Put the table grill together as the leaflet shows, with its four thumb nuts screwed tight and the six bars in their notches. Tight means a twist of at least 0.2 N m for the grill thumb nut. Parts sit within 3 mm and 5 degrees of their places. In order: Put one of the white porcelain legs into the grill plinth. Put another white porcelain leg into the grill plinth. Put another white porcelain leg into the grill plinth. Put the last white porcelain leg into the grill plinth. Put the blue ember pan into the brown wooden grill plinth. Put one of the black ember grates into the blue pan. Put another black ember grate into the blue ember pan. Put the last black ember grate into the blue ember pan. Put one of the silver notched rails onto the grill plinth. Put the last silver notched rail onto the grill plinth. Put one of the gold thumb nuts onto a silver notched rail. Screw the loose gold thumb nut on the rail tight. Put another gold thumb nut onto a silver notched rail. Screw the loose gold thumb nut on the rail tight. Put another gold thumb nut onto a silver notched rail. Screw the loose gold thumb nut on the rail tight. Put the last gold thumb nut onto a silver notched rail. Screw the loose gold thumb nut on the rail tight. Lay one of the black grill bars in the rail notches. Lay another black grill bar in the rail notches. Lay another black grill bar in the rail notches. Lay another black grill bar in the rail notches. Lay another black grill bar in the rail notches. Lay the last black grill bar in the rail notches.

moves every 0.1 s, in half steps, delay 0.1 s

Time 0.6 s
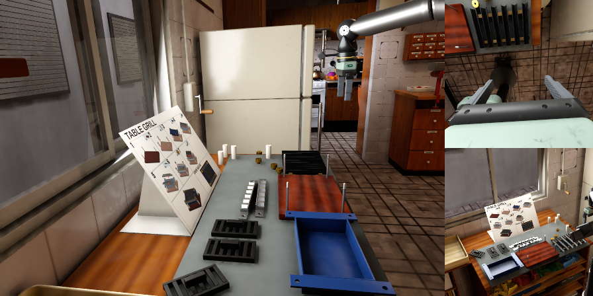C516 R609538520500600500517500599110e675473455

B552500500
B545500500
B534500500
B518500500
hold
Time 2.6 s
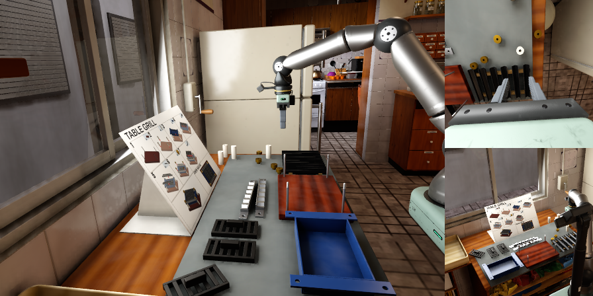C516 R556567533500600500517500599042e627487478

R442560520
R456546515
R470528508
R487512503
R498504502
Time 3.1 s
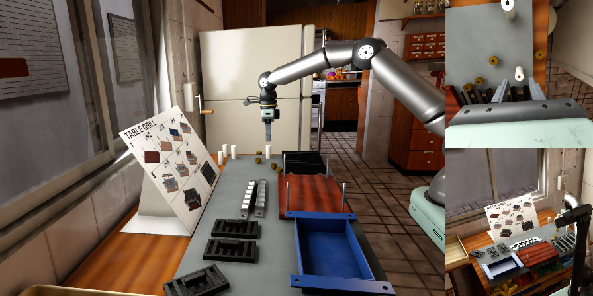C516 R544580537500600500517500599042e615499485

hold
hold
R500500500
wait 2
R502514500
R502528500
R502540500
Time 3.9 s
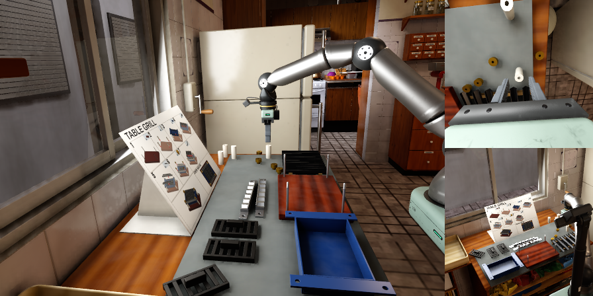C516 R544581537500600500517500599042e615500485

R500546500
R500542500
R500528500
R500512500
hold
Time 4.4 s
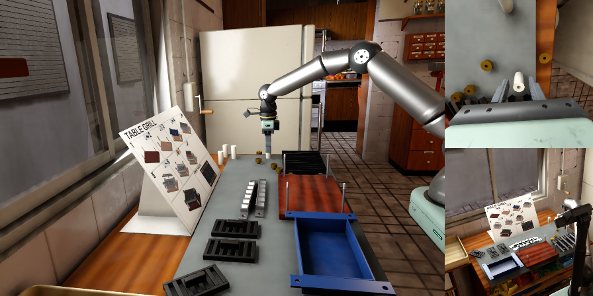C516 R544591537500600500517500599042e613502487

hold
hold
R500500500500500500473
hold
hold
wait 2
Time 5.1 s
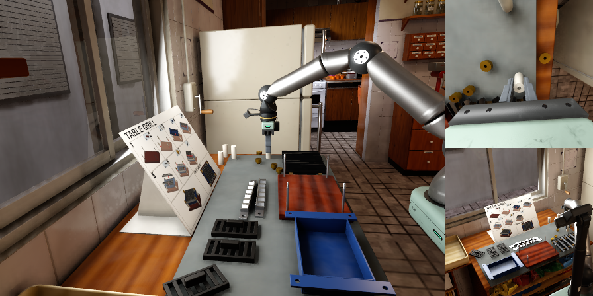C516 R544592537500600500517500599020e613502487

R500500500500500500493
R500490500500500500504
R500476500
R500460500
R500448500
R500456500
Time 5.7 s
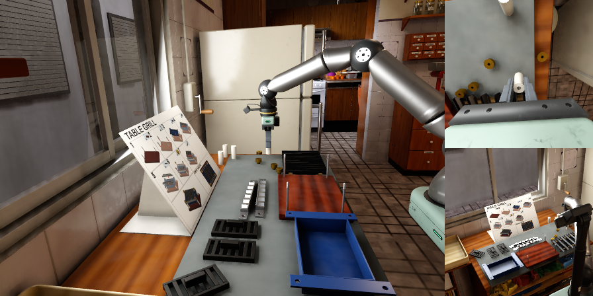C516 R544585537500600500517500599020e614501486

hold
R500498500
hold
hold
R500492484
R500482461
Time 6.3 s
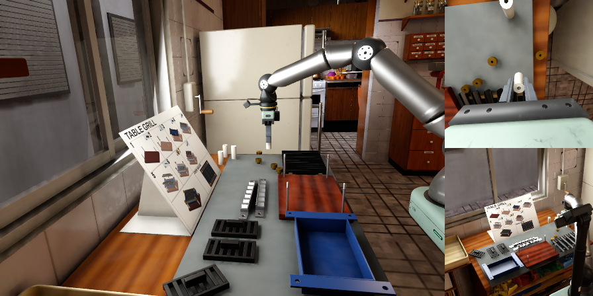C516 R544581537500600500517500599020e615500485

R502472435
R504466419
R504460409
R502458406
R502460406
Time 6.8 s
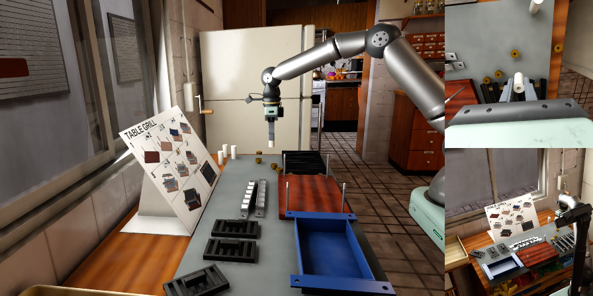C516 R545573519500600501517499599020e620490474

R502460406
R502460408
R502460408
R502460406
R502462408
